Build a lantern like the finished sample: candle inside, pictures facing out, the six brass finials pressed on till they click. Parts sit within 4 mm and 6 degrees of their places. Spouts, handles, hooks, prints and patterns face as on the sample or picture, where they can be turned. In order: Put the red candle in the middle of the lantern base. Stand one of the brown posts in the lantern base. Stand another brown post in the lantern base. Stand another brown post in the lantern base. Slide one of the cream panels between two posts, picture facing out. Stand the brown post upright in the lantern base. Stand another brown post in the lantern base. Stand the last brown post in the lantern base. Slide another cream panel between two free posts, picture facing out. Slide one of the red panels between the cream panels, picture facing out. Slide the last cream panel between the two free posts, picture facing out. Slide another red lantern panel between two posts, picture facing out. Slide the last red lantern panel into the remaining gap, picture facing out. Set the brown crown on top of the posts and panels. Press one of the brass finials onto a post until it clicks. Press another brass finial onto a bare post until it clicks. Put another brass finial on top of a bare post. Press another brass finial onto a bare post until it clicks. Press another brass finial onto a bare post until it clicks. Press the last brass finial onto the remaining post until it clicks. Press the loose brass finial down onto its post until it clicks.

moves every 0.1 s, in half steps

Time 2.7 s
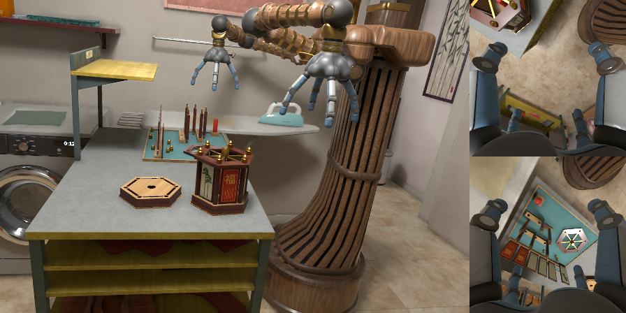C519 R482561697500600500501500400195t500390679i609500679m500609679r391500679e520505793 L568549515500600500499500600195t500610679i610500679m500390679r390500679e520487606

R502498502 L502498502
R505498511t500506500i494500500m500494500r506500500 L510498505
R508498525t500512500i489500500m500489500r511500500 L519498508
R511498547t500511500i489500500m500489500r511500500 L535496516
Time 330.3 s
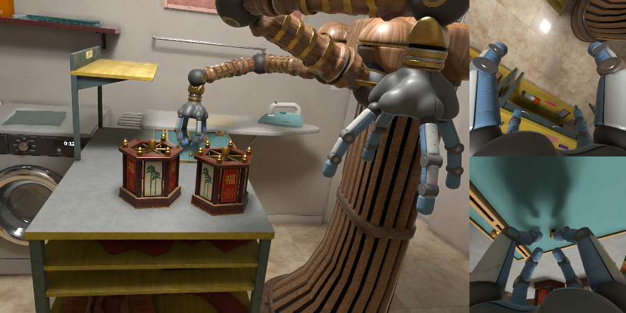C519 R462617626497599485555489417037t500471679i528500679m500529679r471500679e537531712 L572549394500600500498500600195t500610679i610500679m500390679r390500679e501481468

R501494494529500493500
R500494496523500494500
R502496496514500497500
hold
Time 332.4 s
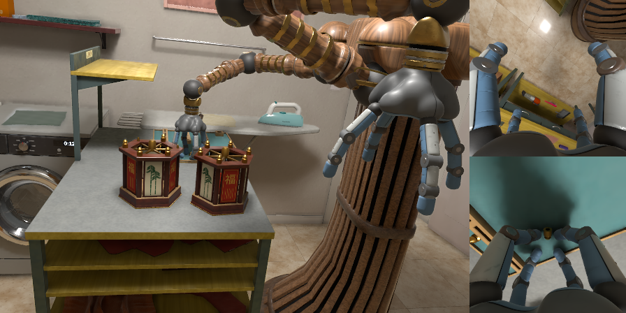C519 R463627618500600500546500411043t500469679i531500679m500531679r469500679e522531700 L572549394500600500498500600195t500610679i610500679m500390679r390500679e501481468

Rt500512500i488500500m500489500r512500500
Rt500512500i487500500m500488500r512500500
Rt500502499i496500498m500497499r504500498
Rt500504497i492500495m500495496r506500496
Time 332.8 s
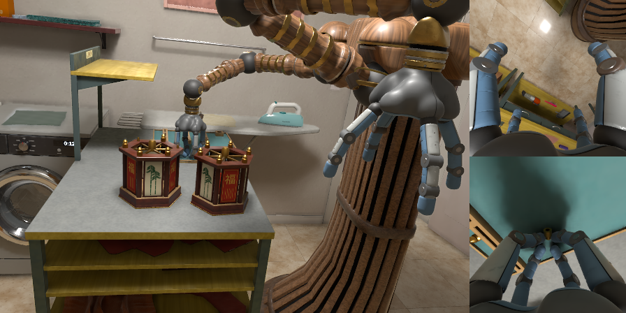C519 R463627618500600500546500411022t500479679i522501680m500520678r481500678e522530700 L573549394500600500498500600195t500610679i610500679m500390679r390500679e501481468

Ri492499494m500496496
Rt500504498i495499498m500497499r503500499
Rt500503499m500500501r500500501
hold
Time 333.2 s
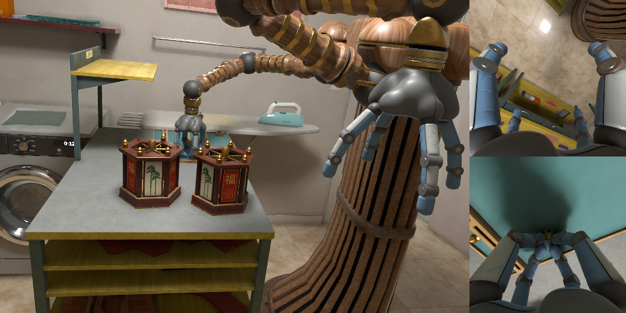C519 R463628618500600500547500411018t500480678i520503678m500518677r483500677e522531700 L572549394500600500498500600195t500610679i610500679m500390679r390500679e501481468

hold
R504494502485500505500
R504488504473500509500e554524544
R505486509469500511500e565530549
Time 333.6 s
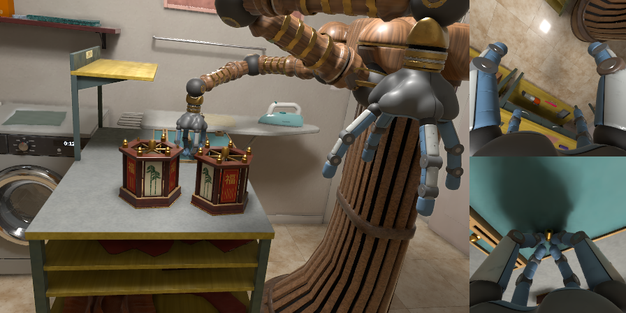C519 R463626618496599487547491412019t500480678i520503678m500518677r483500677e528533705 L572549394500600500498500600195t500610679i610500679m500390679r390500679e501481468

R505488509467500511500e574544548
R503490508465502510500e578556542
R503492506463500510500i495497498m500499500r501500499e581560536
R503494506465500512500i496497499e580564528
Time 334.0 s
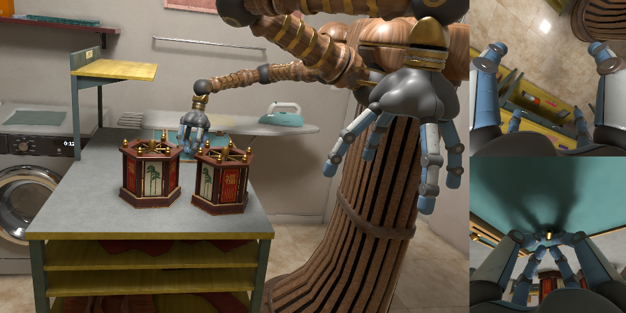C519 R463624619488592461548471417018t500480678i520503678m500518677r483500677e545544715 L572549394500600500498500600195t500610679i610500679m500390679r390500679e501481468

R503496508465500512500i495497498
R505496509465500512500i496497498r499500500
R505498509465500510500
R505500507465500510500m500501500
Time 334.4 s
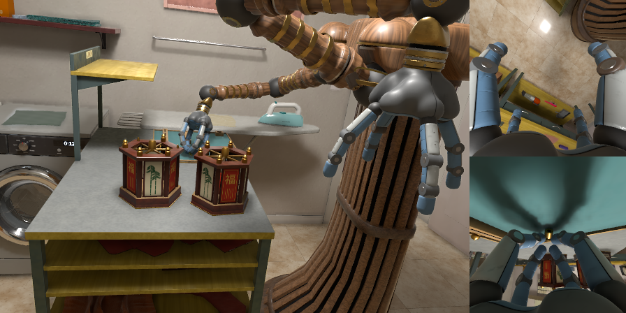C519 R463623620481577439552454427018t500480678i520503678m500517677r483500676e563560718 L573548394500600500498500600195t500610679i610500679m500390679r390500679e501481468

R503502506467502511500e562574488
R503504508475502508500
R505504509485500505500
R505502509494500503500
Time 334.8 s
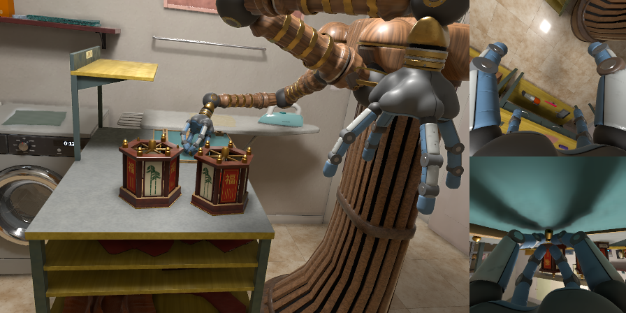C519 R464623621477565427554446435018t500480678i520503678m500518677r482500676e574572716 L572548394500600500498500600195t500610679i610500679m500390679r390500679e501481468

R507502511
R507502513500500500500
R507502513
R505504513i496496498m500499499r501500500
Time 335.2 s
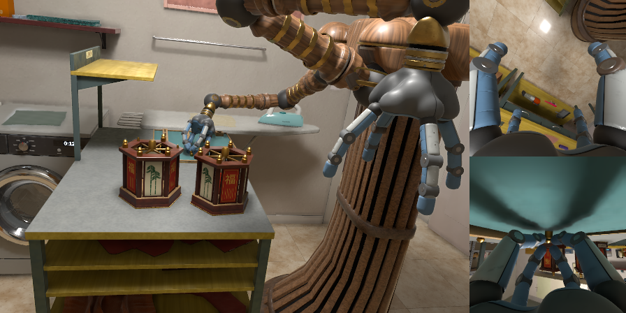C519 R465624624477564427554446436018t500481678i519504678m500518677r482500676e577574716 L572549394500600500498500600195t500610679i610500679m500390679r390500679e501481468

R505502511t500503499i495496498m500498499r502500499
Rm500498499r503500499
R502500500
Rt500504498
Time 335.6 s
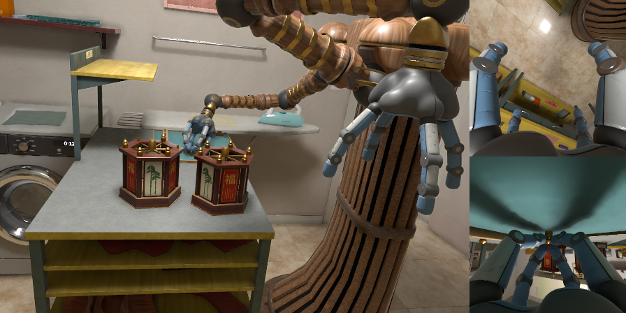C519 R465624625477564427554446435016t500481678i518504678m500516676r485500676e578574716 L572549394500600500498500600195t500610679i610500679m500390679r390500679e501481468

Rm500499500
Rt500502499i498497499m500500501r499500500
Rt500501500i499499500m500501500
R502498500t500499500i501500500
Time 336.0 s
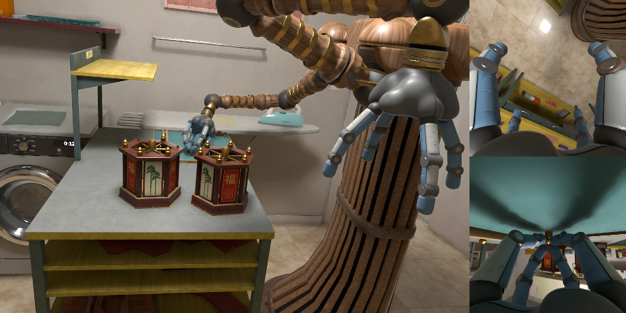C519 R465624625477564427554446435015t500481678i519504678m500516676r485500675e578574716 L572549394500600500498500600195t500610679i610500679m500390679r390500679e501481468

Rt500498500m500502500r499500500
Rt500497500i502499500m500503500r498500500
Rt500497500i503499500m500503500r497500500
Rt500494500i507498500m500507500r493500501
